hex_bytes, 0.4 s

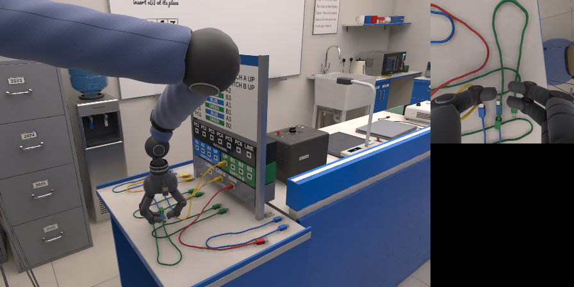R -191 613 946, 0 100 0, -96 0 -29, 17, tips 0 -21 158, 15 19 160, -15 19 160. Base. Camera 1464, -1 34 94, 100 2 0

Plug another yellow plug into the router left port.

80B80D8CB7FB7FD794E21800800800800800800800800800800800800
